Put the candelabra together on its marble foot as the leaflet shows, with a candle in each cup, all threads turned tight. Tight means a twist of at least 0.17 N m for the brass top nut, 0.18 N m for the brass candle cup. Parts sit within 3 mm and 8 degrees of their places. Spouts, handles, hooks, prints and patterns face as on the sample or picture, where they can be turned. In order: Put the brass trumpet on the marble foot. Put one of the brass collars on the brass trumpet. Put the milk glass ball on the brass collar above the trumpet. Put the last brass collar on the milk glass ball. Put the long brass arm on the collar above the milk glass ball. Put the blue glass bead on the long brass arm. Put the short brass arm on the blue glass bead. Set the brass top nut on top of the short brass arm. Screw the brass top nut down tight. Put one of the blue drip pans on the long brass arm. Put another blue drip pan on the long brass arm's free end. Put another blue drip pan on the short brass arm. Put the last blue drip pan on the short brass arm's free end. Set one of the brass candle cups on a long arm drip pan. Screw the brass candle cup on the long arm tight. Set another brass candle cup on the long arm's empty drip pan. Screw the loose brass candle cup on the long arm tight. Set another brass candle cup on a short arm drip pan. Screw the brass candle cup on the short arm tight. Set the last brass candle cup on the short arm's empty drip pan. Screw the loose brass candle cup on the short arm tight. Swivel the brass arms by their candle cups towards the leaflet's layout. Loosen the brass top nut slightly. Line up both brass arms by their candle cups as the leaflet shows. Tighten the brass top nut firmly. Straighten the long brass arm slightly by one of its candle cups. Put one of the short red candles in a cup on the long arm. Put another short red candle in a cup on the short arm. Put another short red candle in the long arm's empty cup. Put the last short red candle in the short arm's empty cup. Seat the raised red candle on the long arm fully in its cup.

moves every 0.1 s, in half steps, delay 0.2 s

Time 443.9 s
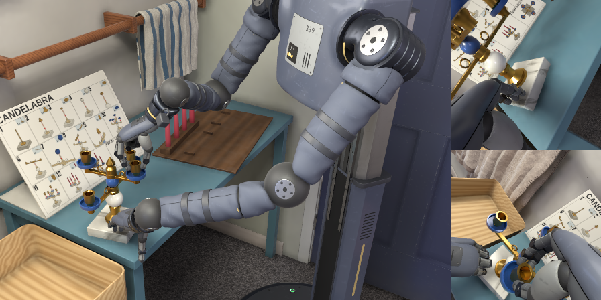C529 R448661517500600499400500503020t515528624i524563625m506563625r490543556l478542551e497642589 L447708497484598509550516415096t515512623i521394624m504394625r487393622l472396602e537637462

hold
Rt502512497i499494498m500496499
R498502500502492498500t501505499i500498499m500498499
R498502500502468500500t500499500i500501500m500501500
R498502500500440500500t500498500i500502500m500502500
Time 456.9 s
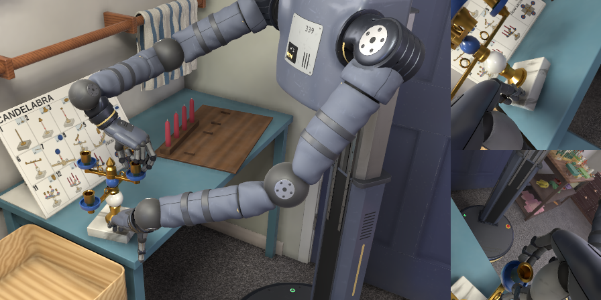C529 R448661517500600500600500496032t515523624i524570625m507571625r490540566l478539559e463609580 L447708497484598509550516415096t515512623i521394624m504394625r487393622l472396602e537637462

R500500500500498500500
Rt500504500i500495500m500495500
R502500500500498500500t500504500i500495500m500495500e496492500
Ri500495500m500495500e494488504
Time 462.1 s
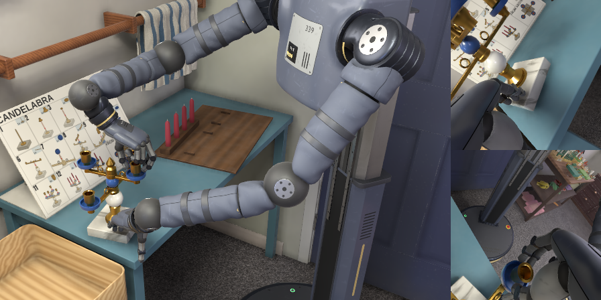C529 R448661517500600500600500497030t515524624i524569625m506569625r490540566l479539560e464611579 L447708497484598509550516415096t515512623i521394624m504394625r487393622l472396602e537637462

R500498500500498500500t500504500i500495500m500495500
Rt500499500i499500500m500495500
R500500500500502500500t500504499i499498499m500498499
R500500500500524500500t501510497i499496498m500496497r500500497l500501498
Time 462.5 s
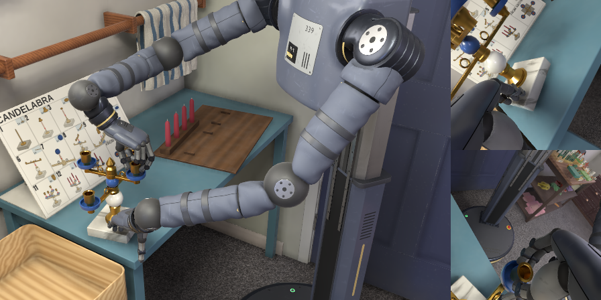C529 R448661517500600500600500498022t515527625i524564626m506564626r490540566l479539560e463608579 L447708497484598509550516415096t515512623i521394624m504394625r487393622l472396602e537637462

R498500500500550500500t501515496i499493498m500494497l501500497
R500500500500576500500t501512497i499494499m500495498r500500497l501501497e513514567
R500498500498596500500t500508498i499495499m500496498r500500497l501501497
R500500500498604500500r500500497e535530593
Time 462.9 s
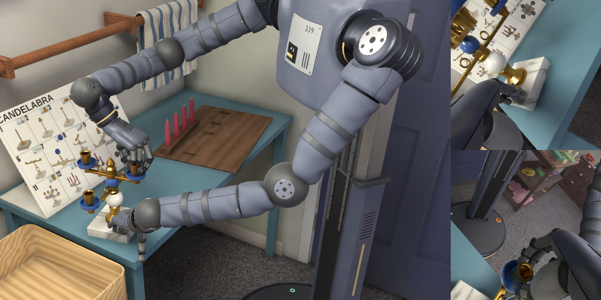C529 R448661516500600501596500472020t516529624i524564625m506564625r490540563l479539557e464610584 L447708497484598509550516415096t515512623i521394624m504394625r487393622l472396602e537637462

R500500500500606500500r500500497l500500498
R500500500500606500500t501510498m500495499r500500497l500500498
R500500500500604500500t501511497i499494498m500494498l500500498
R502500498500602500500t502513497r500501497l500501498e551536546
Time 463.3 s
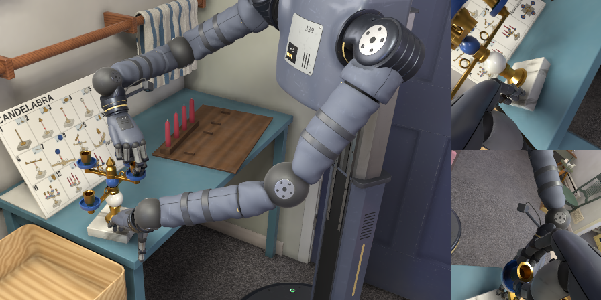C529 R448661517500600501547501412020t515529624i524564625m506564625r490540560l479540554e470615602 L447708497484598509550516415096t515512623i521394624m504394625r487393622l472396602e537637462

R502500498500604500500i499493498l500501498e571572514
R502500500500608500500e571576494
R502500498500608500500r499501499l500501499
R500500498500608500500
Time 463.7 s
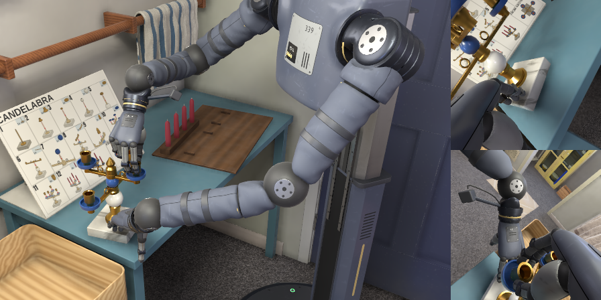C529 R448661517500600501471501404020t515529624i524564625m506564625r490541557l478541552e482623612 L447708497484598509550516415096t515512623i521394624m504394625r487393622l472396602e537637462

R500500498500608500500
R500500498502608500500
R500500498502608500500
R500500498502596500500
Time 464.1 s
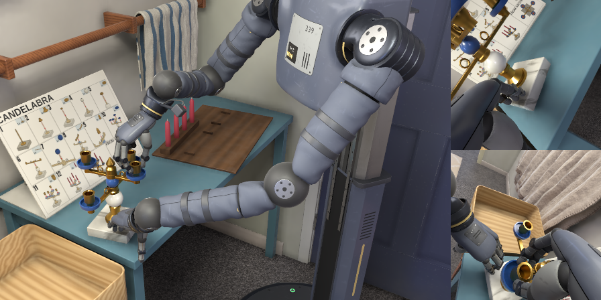C529 R448661517500600499415500447020t515529624i524564625m507564625r490542556l478542551e493637604 L447708497484598509550516415096t515512623i521394624m504394625r487393622l472396602e537637462

R500500498502576500500
R500500498502548498500
hold
hold
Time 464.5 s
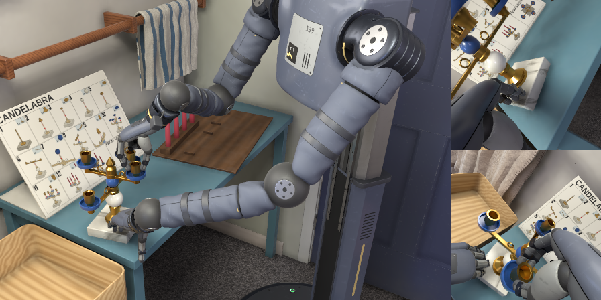C529 R448661517499600499402500519020t515529624i524563625m506563625r490542556l478542551e500644584 L447708497484598509550516415096t515512623i521394624m504394625r487393622l472396602e537637462

Rt503512497i499495499r500501500
R500500498502494500500t501505498i499498499m500498499
R500500498502472500500t500499500i500501500m500501500r500499500
R500500498502444500500t500498500i500502500m500502500r500499500
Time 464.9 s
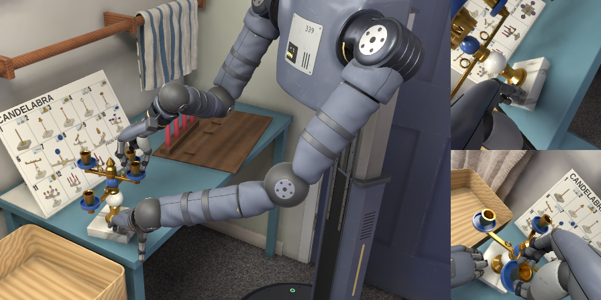C529 R448661517500600499403500523020t515529624i524564625m506563625r490542556l478542551e500644581 L447708497484598509550516415096t515512623i521394624m504394625r487393622l472396602e537637462

R500500500500418500500t500497500i500503500m500503500e475478584
R502500500500402498500t500497500i500504500m500504500
R502500502500394498500t500497500i500504500m500504500r500499502l500499501
R500500502498392500500i500503500m500503500r500499506l501498505
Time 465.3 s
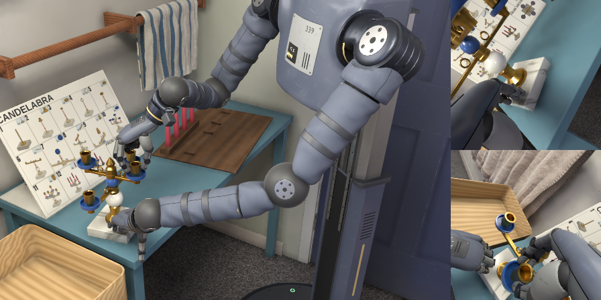C529 R448661516500600500401500484025t515526624i524566625m506566625r490541556l478542551e497642592 L447708497484598509550516415096t515512623i521394624m504394625r487393622l472396602e537637462

R500500500498394500500t500499500r500499505l500499503
R500500500500394498500l501499505
R500500500500396498500r500500502l501499504
R498500500498398498500r500500502
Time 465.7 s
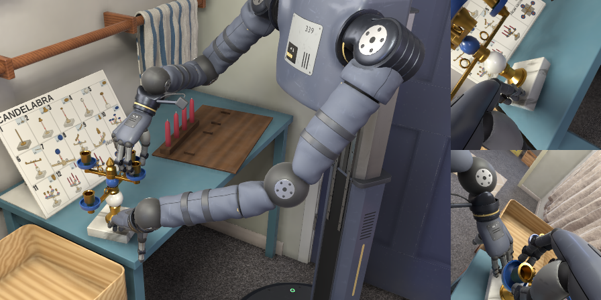C529 R448661517499600501443500418032t515523624i524570625m506570625r490540561l478540555e488631610 L447708497484598509550516415096t515512623i521394624m504394625r487393622l472396602e537638462

R498500500498396498500r500500502l500500502
R500500500500394498500r500500502
R502500500500392498500r500500502l500500501
R500498500500392498500r500500502
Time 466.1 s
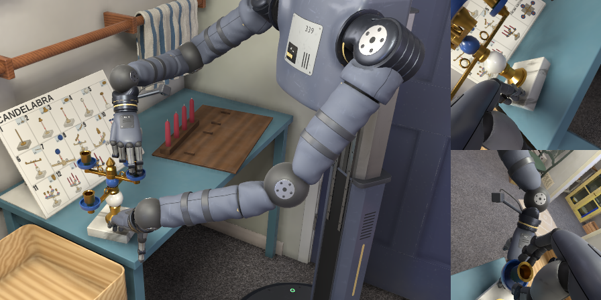C529 R448661517499600501528501404032t515523624i524570625m506570625r490540564l479539559e477621609 L447708497484598508550516415096t515512623i521394624m504394625r487393622l472396602e537638462

R500498498500394500500
R500500498500396500500
R500500500500408500500
R500498500502428500500e478466442
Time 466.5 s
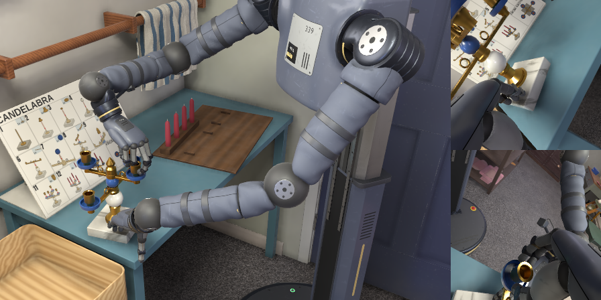C529 R448661517499600500589500455032t515523624i524570625m506570625r490540566l479539559e468615592 L447708497484598508550516415096t515512623i521394624m504394625r487393622l472396602e537638462

R502498500502460500500
R500500502500486500500
hold
hold
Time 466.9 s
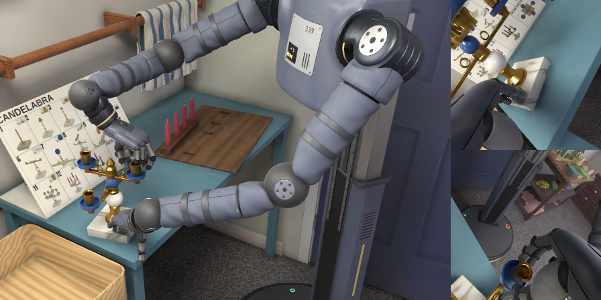C529 R448661516500600500600500497032t515523624i524570625m506570625r490540566l479539559e464610579 L447708496484598509550516415096t515512623i521394624m504394625r487393622l472396602e537637462

R500498500502500500500t500503500i500497500m500497500e496490500
R500498500502498500500t500505500i500496500m500495500e492486499
Ri500496500e492488501
R500500500500498500500t500504500i500496500m500495500
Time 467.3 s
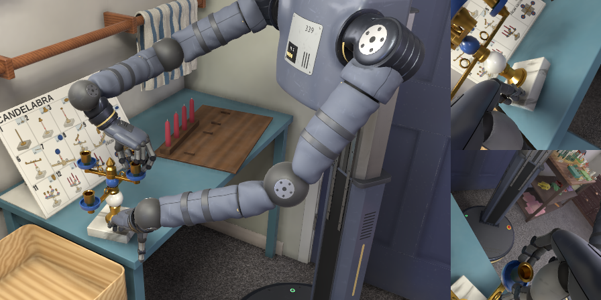C529 R448661517500600500600500498029t515524624i524568625m506568625r490540566l479539559e463609579 L447708497484598509550516415096t515512623i521394624m504394625r487393622l472396602e537637462

Rt500504500i500496500m499500500
R500500500500506500500t500499500i499496500
R500500500500530500500t500502499i499499500m500498499
R500500500500556500500t501507498i499497499m500495498r500500499l500500499e506508549
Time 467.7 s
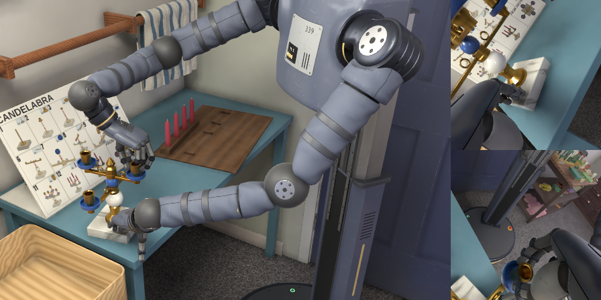C529 R448661517500600500600500499022t515528625i524564625m506566626r490540566l479539559e462607579 L447708497484598509550516415096t515512623i521394624m504394625r487393622l472396602e537638462

R500502500500580500500t501509498m500495499r500500497l501500497
R500500500498598500500t500507499
R500500502498606500500t500508498i499497499r500500497
R500500502500606500500t500509498i499496499m500495499r500500497l500500498
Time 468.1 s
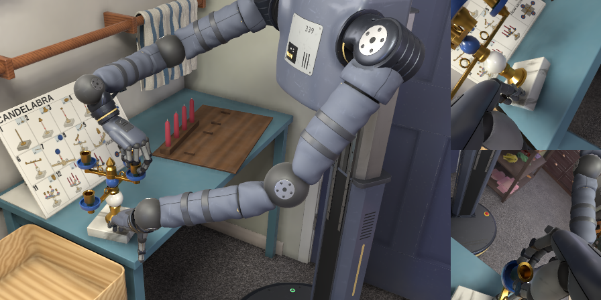C529 R448661517500600501592500461021t515529624i524564625m506565625r490540565l479539558e464609589 L447708497484598509550516415096t515512623i521394624m504394625r487393622l472396602e537637462

R500500500500606500500t501511498i499495499m500494498l500500498e540518581
R500502500500606500500t501511497i499494498m500493497r500500497l500501498e547528566
R502500498500604500500t501513496i499493498m500493497r500501497l501501498e563554539
R500500500500604500500l500501498e567566515
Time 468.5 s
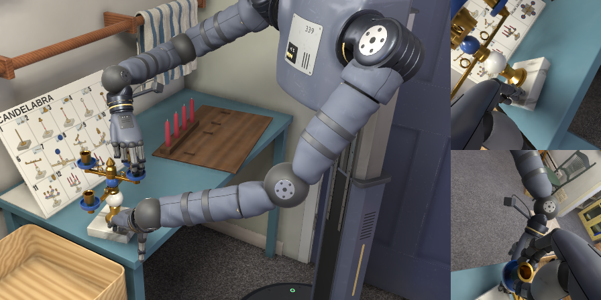C529 R448661517500600501526501403020t515529624i524564625m506565626r490540561l479539555e472614608 L447708497484598509550516415096t515512623i521394624m504394625r487393622l472396602e537638462

R500502500500606500500r500501498l500501498
R500500500500606500500r500501498l500501498e550558476
R500500500500608500500
R498500500500608500500
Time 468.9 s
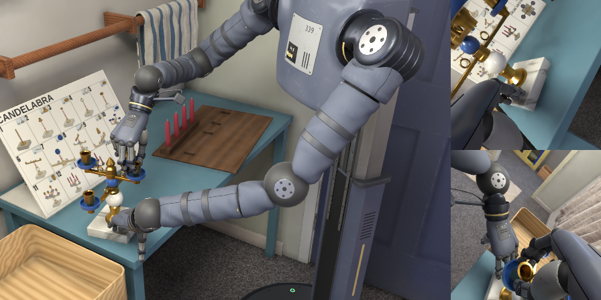C529 R448661517501600500449500414020t515530624i524564625m506565625r490541558l479541552e484626613 L447708497484598509550516415096t515512623i521394624m504394625r487393622l472396602e537637462

R498500500502608500500r499501499
R498500500504606500500
R500500500504592500500
R500500500502572500500e512514425
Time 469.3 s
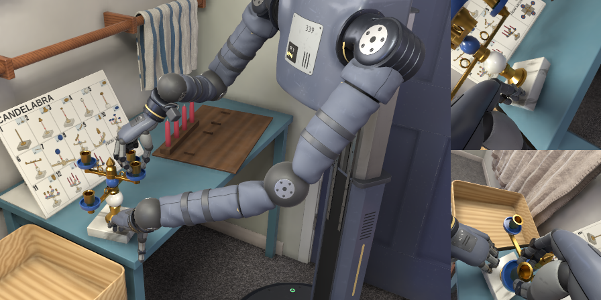C529 R448661517501600499402500478020t515529624i524564625m506564625r490542557l479542551e495639599 L447708497484598509550516415096t515512623i521394624m504394625r487393622l472396602e537637462

R500500500502540500500
R500500500502514500500
hold
hold
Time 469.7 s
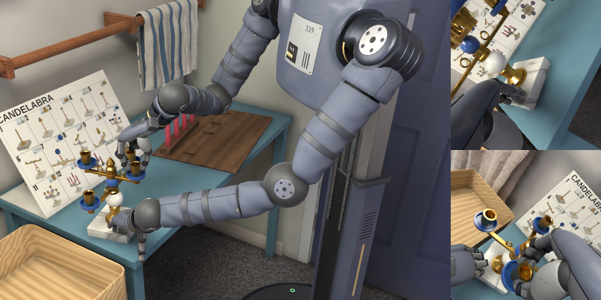C529 R448661517500600500403500522020t515529624i524563625m506564625r490542556l478542551e498643583 L447708497484598509550516415096t515512623i521394624m504394625r487393622l472396602e537637462

R500500502500498500500t501511497i499496498m500495498r500501499
R500500502500492500500t500504499i500498499m500498499
R500500502500470500500t500499500i500501500m500501500r500499500
R500500502500446500500t500498500i500502500m500502500r500499500
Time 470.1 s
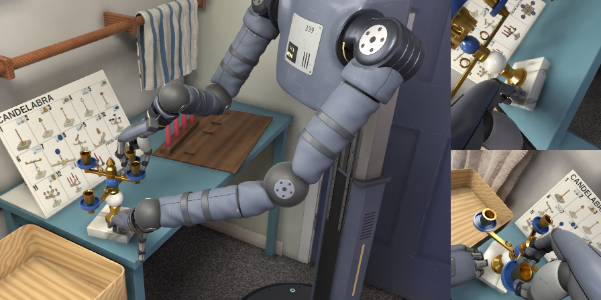C529 R448661517500600500402500522020t515529624i524564625m506564625r490542556l478542551e498643582 L447708497484598509550516415096t515512623i521394624m504394625r487393622l472396602e537637462

R500500502500420500500t500497500i500503500m500503500
R500500500500400500500t499496500i500504500m500504500e468462600
R500500500498394500500
R500500500498392498500t500499500i500503500m500502500r500499502l500499501
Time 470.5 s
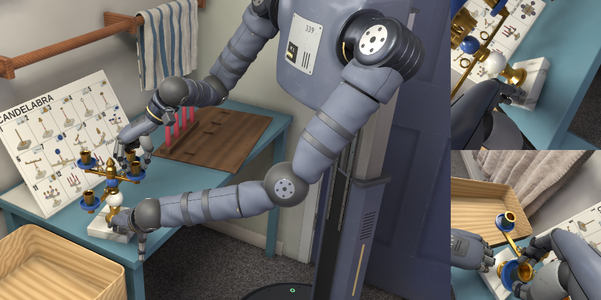C529 R448662517500600501403500474026t515525624i524566625m506567625r490541556l478542551e496641594 L447708497484598509550516415096t515512623i521394624m504394625r487393622l472396602e537637462

R500498500498392498500m500501500r500499504l500499504
R500498500498394500500r500499507l500499503
R500498500498396500500l501499505
R500498500498396498500t500499500r500500504
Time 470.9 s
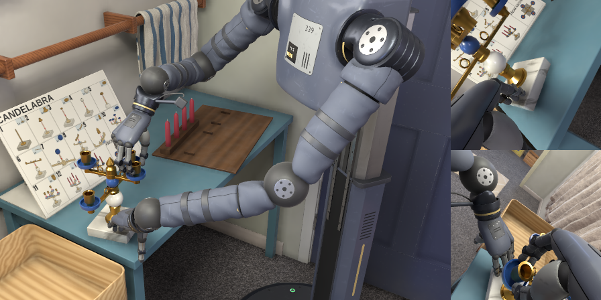C529 R448662517500600501444501417031t515524624i524569625m506570625r490541558l478541553e486628611 L447708497484598508550516415096t515512623i521394624m504394625r487393622l472396602e537637462

R498498498498396498500r500500502l501499504e459476461
R498498498498394498500r500500502l500500502
R500498498498392498500
R500498498498392500500r500500501l500500501
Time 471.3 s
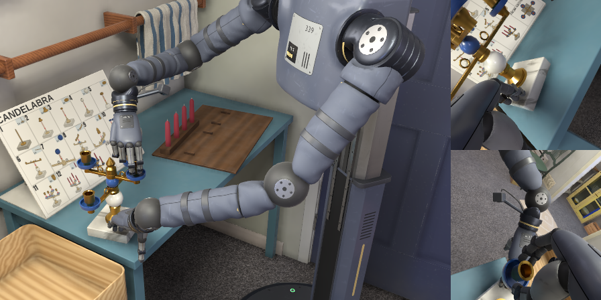C529 R448662517500600501529501404032t515523624i524570625m506570625r490540565l479539558e476619609 L447708497484598508550515415096t515512623i521394624m504394625r487393622l472396602e537637462

R502500498500394500500
R502500498502396500500
R500498498502410500500
R500498500500428500500e476464444
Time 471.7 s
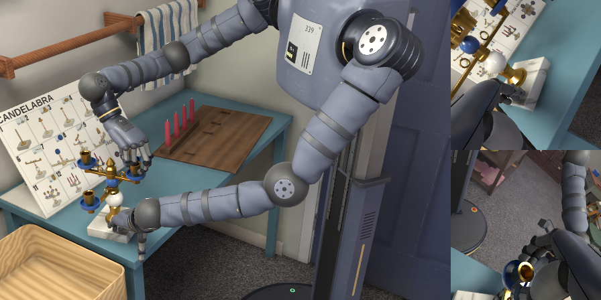C529 R448662517500600500590500456032t515523624i524570625m506570625r490540566l479539560e468615592 L447708497484598508550516415096t515512623i521394624m504394625r487393622l472396602e537637462

R500500502500458500500
hold
hold
hold
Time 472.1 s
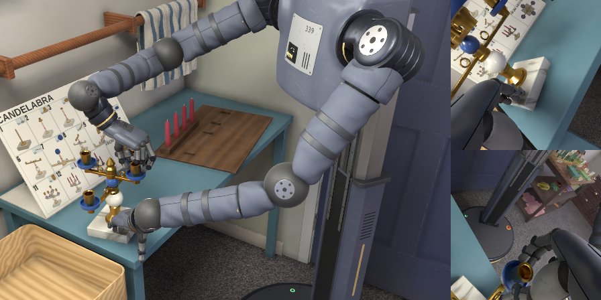C529 R448661517500600500600500498032t515523624i524570625m506570625r490540566l479539560e463609579 L447708497484598509550516415096t515512623i521394624m504394625r487393622l472396602e537637462

R500498498500498500500t500503500i499498500m500497500 L500502500
Rt500504500i499497500m500495500 L500506500500502500500
R500500498502498502500t500504500i500497500 L500506500
Rt500504500i500497500m500495500 L500506500
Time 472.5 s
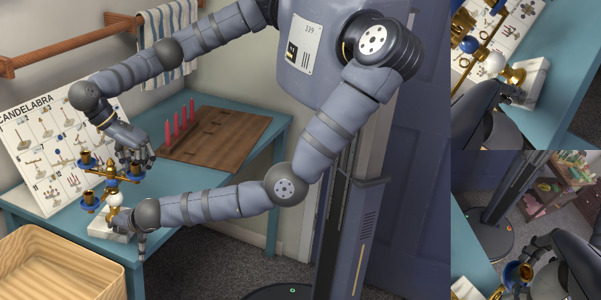C529 R448661517500600500600500499031t515524624i524569625m506569625r490540566l479539560e463609579 L447708497484598509550516415096t515512623i521394624m504394625r487393622l472396602e537637462

Rt500504500i500497500m500495500 L502506500
R500500500500506500500t500499500i500497501m501500500
R500500500498526500500i500497501
R498500502498550500500t500502500i500501500m500498499
